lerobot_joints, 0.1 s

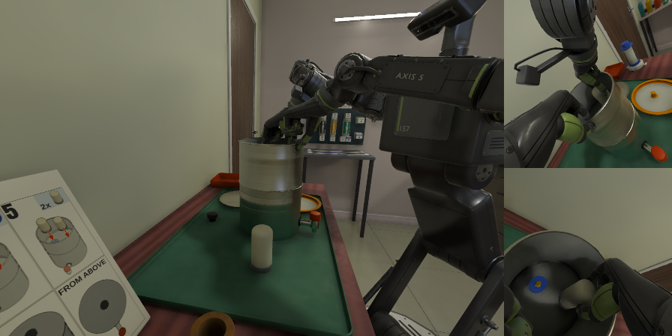R joints 117 31 -115 111 76 -92 121, 487 -169 251, 1 -1 -100, 72 -70 1, 29, tips 14 16 124, 15 74 125, 6 45 64, -10 42 57, -22 41 52. L joints 85 32 -76 104 84 -50 5, 478 -41 281, 10 -24 -97, -37 89 -26, 0, tips 16 -41 123, 17 -53 125, 6 -45 62, -10 -43 56, -22 -42 51. Torso joints 466. Base. Camera 766 503 359, -28 -93 -23, -96 28 1
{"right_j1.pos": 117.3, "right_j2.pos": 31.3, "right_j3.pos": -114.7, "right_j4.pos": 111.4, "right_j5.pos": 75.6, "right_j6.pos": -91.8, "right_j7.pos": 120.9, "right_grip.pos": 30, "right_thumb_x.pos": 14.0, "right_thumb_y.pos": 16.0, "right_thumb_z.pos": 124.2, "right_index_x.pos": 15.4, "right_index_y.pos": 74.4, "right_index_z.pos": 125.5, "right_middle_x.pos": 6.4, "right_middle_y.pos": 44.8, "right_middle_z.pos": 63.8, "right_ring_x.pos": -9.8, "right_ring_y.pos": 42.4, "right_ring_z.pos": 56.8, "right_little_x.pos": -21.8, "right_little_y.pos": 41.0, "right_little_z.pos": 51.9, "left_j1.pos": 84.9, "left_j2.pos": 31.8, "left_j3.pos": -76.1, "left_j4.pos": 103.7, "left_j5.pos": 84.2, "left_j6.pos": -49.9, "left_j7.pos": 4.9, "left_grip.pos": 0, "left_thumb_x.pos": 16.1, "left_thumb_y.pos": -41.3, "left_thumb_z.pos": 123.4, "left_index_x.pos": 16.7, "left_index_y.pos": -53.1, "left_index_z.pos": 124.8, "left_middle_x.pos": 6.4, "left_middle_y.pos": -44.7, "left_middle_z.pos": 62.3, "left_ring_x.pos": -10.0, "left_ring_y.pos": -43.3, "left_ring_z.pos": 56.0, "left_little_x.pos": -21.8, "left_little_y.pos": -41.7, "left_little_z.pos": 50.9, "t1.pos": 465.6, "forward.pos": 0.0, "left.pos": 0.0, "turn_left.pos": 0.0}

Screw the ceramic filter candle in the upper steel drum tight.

{"right_j1.pos": 116.7, "right_j2.pos": 29.7, "right_j3.pos": -114.4, "right_j4.pos": 109.4, "right_j5.pos": 77.5, "right_j6.pos": -94.2, "right_j7.pos": 124.6, "right_grip.pos": 14, "right_thumb_x.pos": 17.0, "right_thumb_y.pos": 26.0, "right_thumb_z.pos": 123.2, "right_index_x.pos": 16.1, "right_index_y.pos": 67.3, "right_index_z.pos": 124.4, "right_middle_x.pos": 6.5, "right_middle_y.pos": 44.9, "right_middle_z.pos": 63.8, "right_ring_x.pos": -9.9, "right_ring_y.pos": 42.9, "right_ring_z.pos": 56.5, "right_little_x.pos": -21.3, "right_little_y.pos": 40.8, "right_little_z.pos": 52.1, "left_j1.pos": 84.6, "left_j2.pos": 31.8, "left_j3.pos": -76.2, "left_j4.pos": 103.7, "left_j5.pos": 84.1, "left_j6.pos": -49.8, "left_j7.pos": 4.7, "left_grip.pos": 0, "left_thumb_x.pos": 19.9, "left_thumb_y.pos": -68.7, "left_thumb_z.pos": 109.4, "left_index_x.pos": 23.5, "left_index_y.pos": -19.8, "left_index_z.pos": 103.9, "left_middle_x.pos": 6.4, "left_middle_y.pos": -44.8, "left_middle_z.pos": 62.2, "left_ring_x.pos": -10.1, "left_ring_y.pos": -43.5, "left_ring_z.pos": 55.9, "left_little_x.pos": -21.1, "left_little_y.pos": -40.8, "left_little_z.pos": 51.5, "t1.pos": 465.6, "forward.pos": 0.0, "left.pos": -0.1, "turn_left.pos": 0.0}
